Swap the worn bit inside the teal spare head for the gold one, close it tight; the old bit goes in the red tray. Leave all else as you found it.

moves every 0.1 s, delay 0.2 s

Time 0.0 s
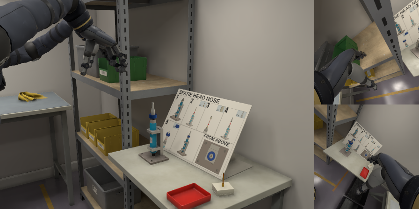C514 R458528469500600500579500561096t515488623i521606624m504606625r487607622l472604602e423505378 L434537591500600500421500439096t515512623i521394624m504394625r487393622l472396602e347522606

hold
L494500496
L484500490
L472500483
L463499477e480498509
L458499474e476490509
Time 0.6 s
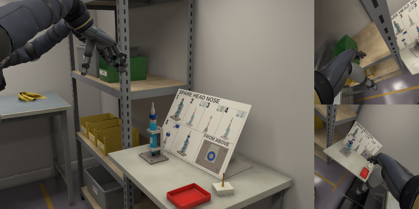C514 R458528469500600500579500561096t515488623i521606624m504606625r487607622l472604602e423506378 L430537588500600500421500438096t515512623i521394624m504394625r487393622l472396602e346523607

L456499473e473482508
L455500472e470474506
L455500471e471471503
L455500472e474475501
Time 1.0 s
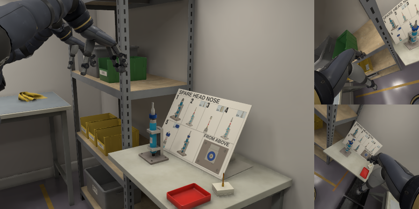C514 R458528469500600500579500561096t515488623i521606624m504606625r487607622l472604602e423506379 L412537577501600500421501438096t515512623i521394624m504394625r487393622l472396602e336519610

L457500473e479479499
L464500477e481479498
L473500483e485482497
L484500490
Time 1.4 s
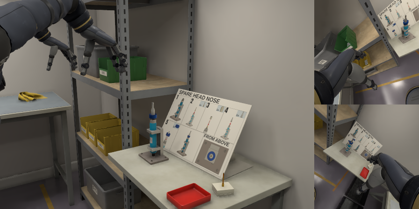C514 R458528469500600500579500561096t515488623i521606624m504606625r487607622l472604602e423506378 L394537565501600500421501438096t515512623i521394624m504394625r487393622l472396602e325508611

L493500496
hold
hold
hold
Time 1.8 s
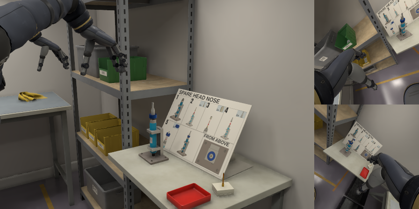C514 R458528469500600500579500561096t515488623i521606624m504606625r487607622l472604602e423506378 L388537561500600500421500438096t515512623i521394624m504394625r487393622l472396602e320504610

R499500500
R497501503502500502500
R494503507504500505500
R491506512507500508500e501502500
R488507516510501511500e500503498
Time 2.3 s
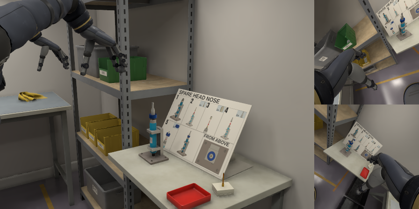C514 R458528469499600501579500561096t515488623i521606624m504606625r487607622l472604602e424506379 L388537562500600500421500438096t515512623i521394624m504394625r487393622l472396602e320504610

R483507520513502514500e501505499
R479506524516502519500e502506499
R476504527519503523500e502508499
R474501529520505527500e504510499
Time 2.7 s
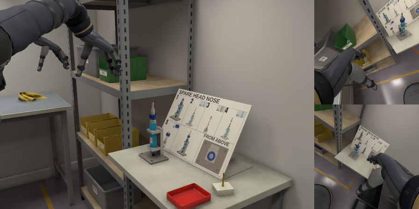C514 R452531476483597515579504561096t515488623i521606624m504606625r487607622l472604602e424507378 L388537562500600500421500438096t515512623i521394624m504394625r487393622l472396602e320504610

R472496531521507532500e506511501
R473490531522509537500e505511500
R477484530523512541500e504512500
R483478529523514546500e504512499
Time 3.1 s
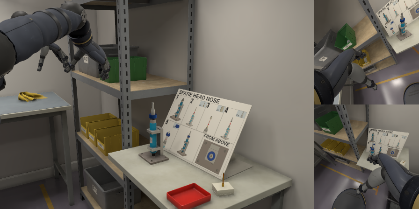C514 R439530490450575543579519558096t515488623i521606624m504606625r487607622l472604602e426510378 L388537562500600500421500438096t515512623i521394624m504394625r487393622l472396602e321504610

R492474526522516551500e505513500
R505471522521518556500
R518471518520520560500
R531474512519521563500
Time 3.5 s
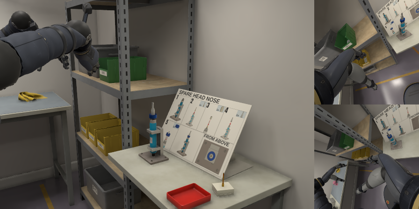C514 R430519503431514571566552555096t515488623i521606624m504606625r487607622l472604602e427515378 L388537562500600500421500438096t515512623i521394624m504394625r487393622l472396602e320504610

R544481506518522566500
R553490501518522569500
R557500496518521570500
R557510493519520569500
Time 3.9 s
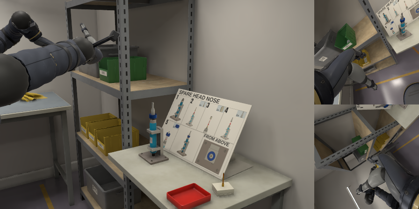C514 R445506509478444580519578560096t515488623i521606624m504606625r487607622l472604602e430522379 L388537562500600500421500438096t515512623i521394624m504394625r487393622l472396602e320504610

R552518491519518566500
R544524490520517564500
R536529490520516561500
R527533492519516558500e512510510
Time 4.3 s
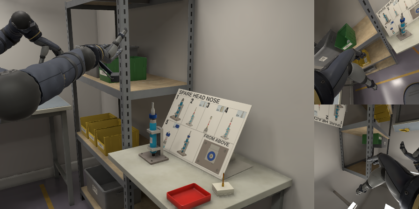C514 R472509506563447558468550580096t515488623i521606624m504606625r487607622l472604602e434529382 L388537562500600500421500438096t515512623i521394624m504394625r487393622l472396602e320504610

R519535495519516555500e513508512
R510534497518517552500e514506514
R502535498516517550500e512505512
R496533499514517546500e512503514 L500499500
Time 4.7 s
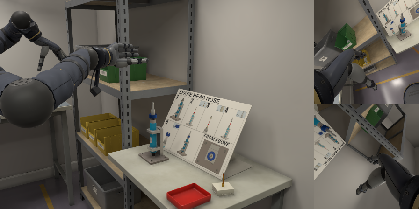C514 R486525502595509531470494595096t515488623i521606624m504606625r487607622l472604602e439534386 L388537561500600500421500438096t515512623i521394624m504394625r487393622l472396602e321504610

R491532499512518543500e512502515
R487528499510518540500e511500514
R484524499507518536500e511498514
R482521499505518532500e510497512
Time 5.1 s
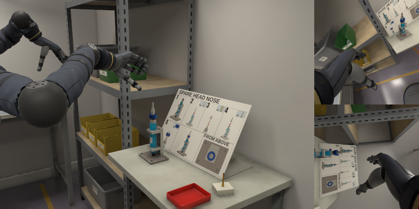C514 R484542501573566516511465593096t515488623i521606624m504606625r487607622l472604602e444535392 L388537562500600500421500438096t515512623i521394624m504394625r487393622l472396602e321504610

R481518498503517528500e509498512
R482515497502516525500e508498512
R484512497500515521500e508497511
R486509497499514518500e507496509
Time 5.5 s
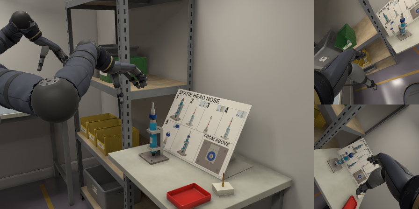C514 R475553499536593508550473582096t515488623i521606624m504606625r487607622l472604602e448534397 L388537562500600500421500438096t515512623i521394624m504394625r487393622l472396602e321504610

R487507497499512515500e505494507
R488505496499510511500
R491503497499508508500
R493503498499505506500
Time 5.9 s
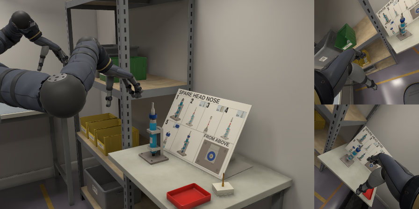C514 R469558498512599503570489571096t515488623i521606624m504606625r487607622l472604602e450533401 L388537562500600500421500438096t515512623i521394624m504394625r487393622l472396602e321504610

R496502499499503504500
R499500499499502502500
hold
R500500500
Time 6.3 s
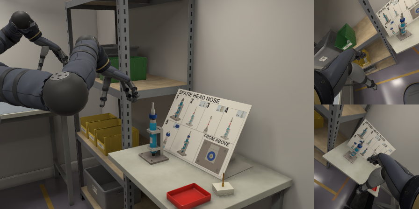C514 R465559497501600500578499563096t515488623i521606624m504606625r487607622l472604602e451533403 L388537562500600500421500438096t515512623i521394624m504394625r487393622l472396602e321504610

hold
hold
B504500502
B516500506
B531500512
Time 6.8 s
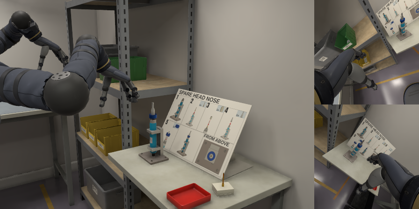C514 R465559497500600500578500562096t515488623i521606624m504606625r487607622l472604602e451532403 L388537562500600500421500438096t515512623i521394624m504394625r487393622l472396602e321504610

B544501518
B553501522
B557501522
R499499501 B556501521
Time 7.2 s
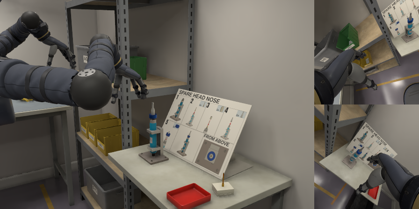C514 R475559511500600500576500566096t515488623i521606624m504606625r487607622l472604602e463532414 L395537573500600500424500435096t515512623i521394624m504394625r487393622l472396602e325504617

B551501521
B543501517
R499499498 B530500511
B514500505
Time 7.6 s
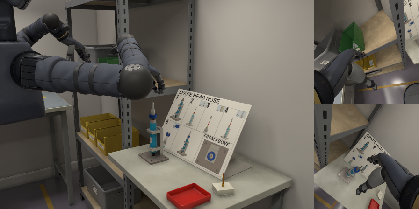C514 R491559535500600500571500570096t515488623i521606624m504606625r487607622l472604602e485532438 L408537592500600500428500431096t515512623i521394624m504394625r487393622l472396602e334504632

R497498496
hold
hold
hold
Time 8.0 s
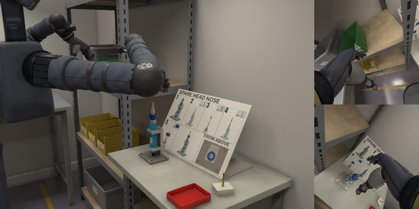C514 R494559541500600500570500571096t515488623i521606624m504606625r487607622l472604602e492532447 L410537596500600500429500429096t515512623i521394624m504394625r487393622l472396602e337504637

hold
hold
hold
hold
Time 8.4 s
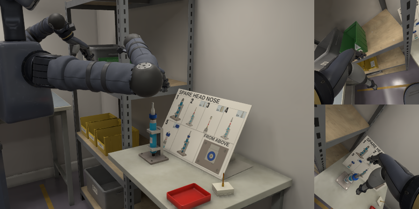C514 R494559541500600500570500571096t515488623i521606624m504606625r487607622l472604602e492532446 L410537597500600500429500429096t515512623i521394624m504394625r487393622l472396602e337504637

hold
Ri501500500m501500500r500484501l500495502
Ri502500500r500456492l502471507
Ri502500500m502500500r502438465l506442491
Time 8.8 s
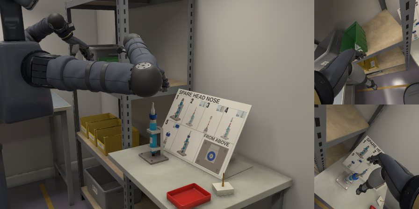C514 R494559541500600500570500571096t515488623i521606624m504606625r487606622l472604602e492532446 L410537596500600500429500429096t515512623i521394624m504394625r487393622l472396602e337504637

Rr503453448l507442463
Rr502479458l505468455
Rl501493470
Rl500500490
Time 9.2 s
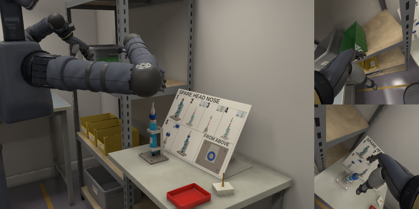C514 R494559541500600500570500571096t515488623i523606624m506606625r490540579l479539582e492532446 L410537596500600500429500430096t515512623i521394624m504394625r487393622l472396602e337504637

Rt500502501i501496501m500497500r500501496l500500494
R500502499500503500500t500511501i501486501m500489500
R500504499500507500500t500511501i500486501m500488500
R499508499500511500500t500513500i500489500m500488500r500500499
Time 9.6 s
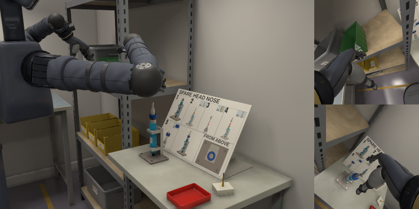C514 R494559541500600500571500571096t515489623i524603625m506605625r490540568l478539561e492532446 L410537596500600500429500430096t515512623i521394624m504394625r487393622l472396602e337504637

R499510499500515500500t500512500i500489500m500488500
R500512498500517500500t500511500i500496500m500488500
R500513498500518500500i500496500m500495500
R499514499500518500500t500502500i500499500
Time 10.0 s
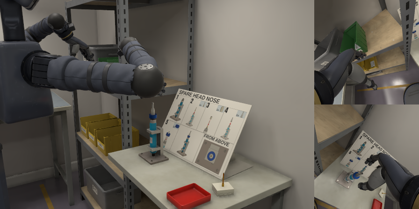C514 R494563540500600500582500557066t515506624i524585626m506588625r490540566l478539559e493534449 L410537596500600500429500429096t515512623i521394624m504394625r487393622l472396602e337504637

R500513499499518500500t500506500i500496500m500499500r500500499
R500513500499517500500t499500500i500501500m500499500r501500500
R500513500500517500500t500506500i500498500m500496500r500500499
R500514500500518500500t500499500i500499500m500499500r500500501
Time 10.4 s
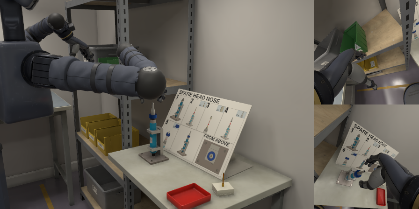C514 R494569539500600500595500533056t515512624i524583626m506584625r490540566l478539559e495536455 L410537596500600500429500429096t515512623i521394624m504394625r487393622l472396602e337504637

R500515500500518500500i500499500e503502519
R499515500499517500500e504498516
R500514500499517499500e504495516
R500514500500517499500t500499500e503496516
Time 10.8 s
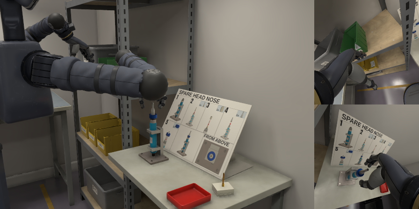C514 R494575540500600500600500507055t515512624i524582626m506582625r490540566l478539559e496539462 L410537596500600500429500430096t515512623i521394624m504394625r487393622l472396602e337503637

R500513501500516500500e503496514
R500511500500513500500e502496512
R500508500500510500500e501498510
R500504500500506500500e501497505
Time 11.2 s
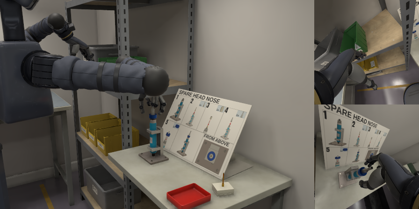C514 R494581540500600500598500482056t515512624i524582626m506583625r490540566l478539559e497537469 L410537596500600500429500429096t515512623i521394624m504394625r487393622l472396602e337504637

Re500499503
hold
hold
R502503500
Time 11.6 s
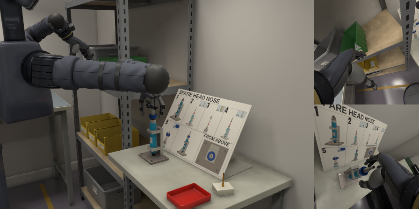C514 R494582540500600500597500475056t515512624i524582626m506583625r490540567l478539559e498536471 L410537596500600500429500430096t515512623i521394624m504394625r487393622l472396602e337504637

R505505501e500496499
R504504501
hold
hold
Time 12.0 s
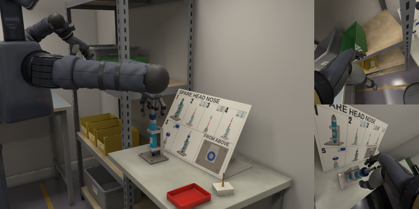C514 R495584540500600500597500475056t515512624i524582626m506583625r490540567l478539559e498536471 L410537596500600500429500430096t515512623i521394624m504394625r487393622l472396602e337504637

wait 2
Rt500504500i500496500m500496500
Rt500505500i500495500m500495500
Rt500505500i500495500m500495500
Rt500504500i500495500m500495500
Rt500504500i500494500m500495500
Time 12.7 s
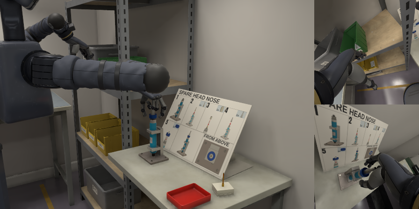C514 R495584540500600500597500475050t515514624i524579626m506579625r490540567l478539559e498535471 L410537596500600500429500430096t515512623i521394624m504394625r487393622l472396602e337504637

Rt500504500i500494500m500495500
Rt500504500i500494500m500495500
Rt500504500i500494500m500495500
Rt500504500i500494500m500495500
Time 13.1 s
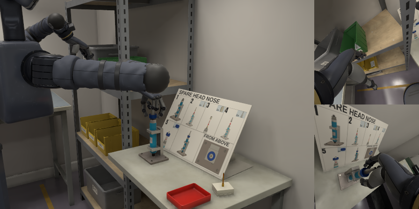C514 R495584540500600500597500475039t515519624i524572626m506573625r490540567l478539559e498535471 L410537596500600500429500429096t515512623i521394624m504394625r487393622l472396602e337503637

Rt500504500i500496500m500495500
Rt500504500i500499499m500495500
Rt500504500m501500500
Rt500502499i499496499m500498499r500500499
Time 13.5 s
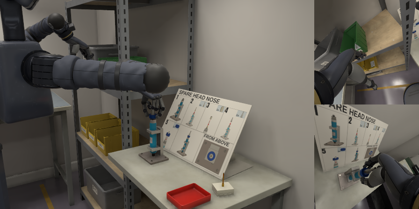C514 R495584540500600500597500475029t515524624i524568626m506568626r490540567l478539559e498535471 L410537596500600500429500430096t515512623i521394624m504394625r487393622l472396602e337503637

Rt500507498i499492499m500495498r500500498l501501499
Rt501512497i499490498m500492497r500500497l501501497
Rt501513497i499490498m500492497r500500497
R499499500500499500500t501513497r500500497l501500498
R499499500500492500500r500500497l500500498e500492492
R499499500500483500500r500500497l500500498e499488483
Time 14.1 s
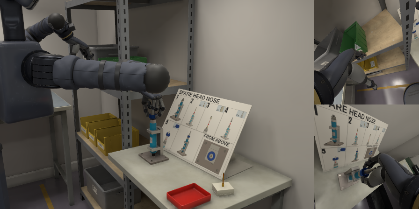C514 R495584540500600500597500475026t515526624i524566626m506566625r490540564l479540557e498535471 L410537596500600500429500430096t515512623i521394624m504394625r487393622l472396602e337503637

R499500500500467501500t501513497r500500497l500500498
R499500500500453501500r500500497l500501498
R499500500500446500500
R499500500501446500500r500501498l500501498
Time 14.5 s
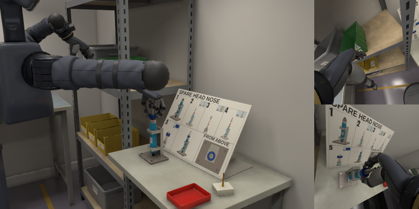C514 R495584540500600500600500502025t515526624i524566626m506566625r490540560l479540554e497532463 L410537596500600500429500430096t515512623i521394624m504394625r487393622l472396602e337504637

R499500500501449500500
R499500500501452500500
R499500500501455501500r499501499l500501499e489496479
R499500500501458501500
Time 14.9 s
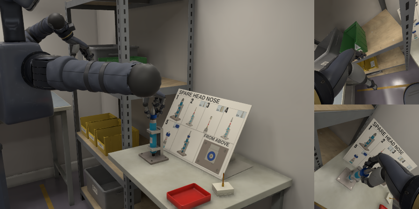C514 R495584540500600499570501571025t515526624i524566626m506566625r490541558l478541552e490532443 L410537596500600500429500430096t515512623i521394624m504394625r487393622l472396602e337504637

R499500500501459501500
R499500499501459500500r500501499
R499500500501459500500
R499500500500458500500
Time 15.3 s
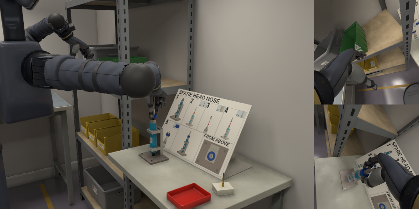C514 R495584540500600499514501599025t515526624i524566626m506566625r490542557l478542551e487531437 L410537596500600500429500429096t515512623i521394624m504394625r487393622l472396602e337504637

R499500500500454500500
R499500500500450500500e516502535
R499500500500447501500
R500500500500445500500
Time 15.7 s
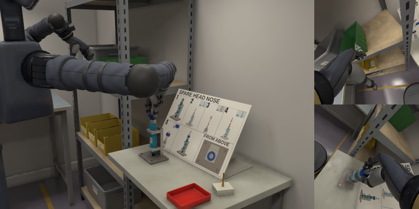C514 R495584540500600500452500588025t515526624i524565626m506566625r490542556l478542551e491533444 L410537596500600500429500429096t515512623i521394624m504394625r487393622l472396602e337504637

R500500500500445500500e512501547
R499500499500446500500e510495549
R500500499500446500500
R500500500500445499500e503497542
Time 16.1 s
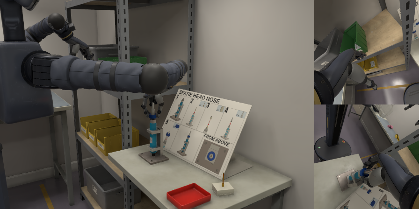C514 R495584540499600500404499527025t516525624i524565626m506565625r490542556l478542551e497534463 L410537596500600500429500429096t515512623i521394624m504394625r487393622l472396602e337504637

R500500500500445499500e501484540 Le500499500
R500500500499445499500e498469535
R500500500499445499500e495459531
R500500500500451499500t500514496m500495498r500501500e494463523
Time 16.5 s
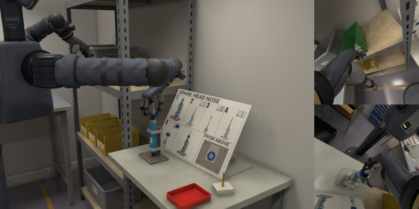C514 R495584540499600501414499449025t516525624i524565626m506565625r490542556l478542551e498530481 L410537596500600500429500429096t515512623i521394624m504394625r487393622l472396602e337503637

R500500500500470499500
hold
hold
hold
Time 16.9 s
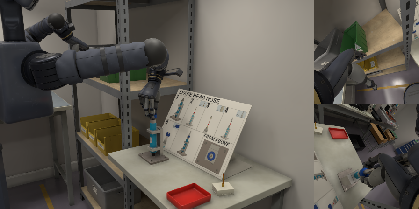C514 R495584540499600499464499407025t517525624i524566626m506565625r490543556l478542551e496517491 L410537596500600500429500430096t515512623i521394624m504394625r487393622l472396602e337504637

R500500500500502500500t500510498i499494498m500496499
R500499500500508500500t500503500i500498500m500499500
R500499500500524500500t500499500i500501500m500501500
R500500500500541499500t500498500i500502500m500502500e502503486
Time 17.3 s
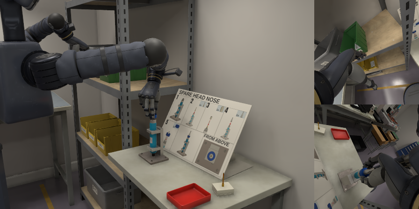C514 R495584540499600499464499407025t517525624i524566626m506565625r490543556l478542551e496517491 L410537596500600500429500430096t515512623i521394624m504394625r487393622l472396602e337504637

R500500500500549499500t501497500i499503500m500503500
R501500499500551500500t501496500i499505500m500505500
R500500499501551500500t500494500i499508500m500507500r500500503l500500503e501502465
R500500499501551500500t499497500i500506499r500497506l501498505
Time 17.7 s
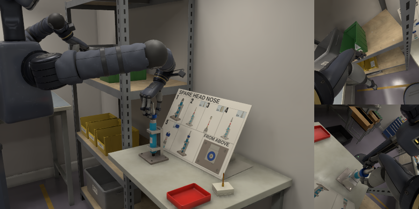C514 R495584540500600499422500437031t516523624i525568626m506568625r490543556l478542551e497519486 L410537596500600500429500429096t515512623i521394624m504394625r487393622l472396602e337504637

R500499499500551500500i500503499m500503500r500499504l501497504
R500500499500551500500t499501500r500497504l501498504e494501455
R500500500501551499500r500498503l500499504
R500500500501551499500r500499503l500500503
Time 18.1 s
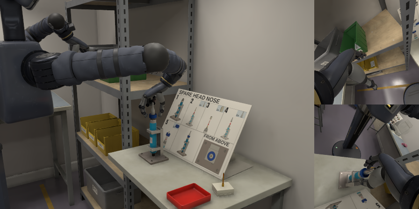C514 R495584540500600499400500508042t516518624i524575625m506575625r490541561l479540555e497520470 L410537596500600500429500430096t515512623i521394624m504394625r487393622l472396602e337503637

R499499499501551500500r500500502
R499500499501550500500e485501461
R499500500501546499500r500501502
R499499501501541499500
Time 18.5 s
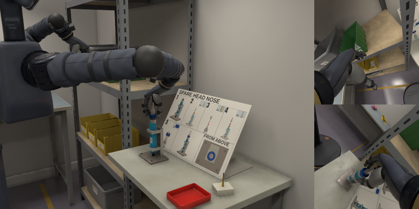C514 R495584540500600499434500575041t515519624i524575625m506575625r490540564l478539559e493521450 L410537596500600500429500430096t515512623i521394624m504394625r487393622l472396602e337504637

R499499501500539500500
R499500500500538500500
R499500500500537500500e496505491
R500500500500537500500
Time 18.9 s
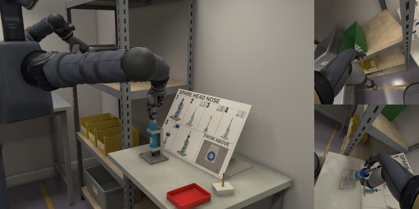C514 R495584540500600499491501600041t515519624i524575625m506575625r490540566l478539559e488521439 L410537596500600500429500430096t515512623i521394624m504394625r487393622l472396602e337503637

R501500500500539500500
R500499501500540499500
R500500501500543499500
R500500501500547500500
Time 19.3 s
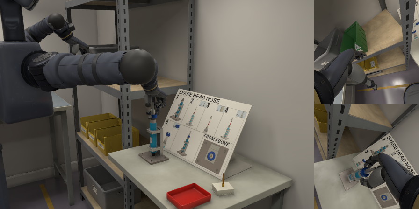C514 R495584540499600500545501589041t515519624i524575625m506575625r490540566l478539559e488522438 L410537596500600500429500430096t515512623i521394624m504394625r487393622l472396602e337504637

R500500501500550500500e517484549
R500500500499551500500
R501500500498552500500
R500500500498549500500i500499500e508492556
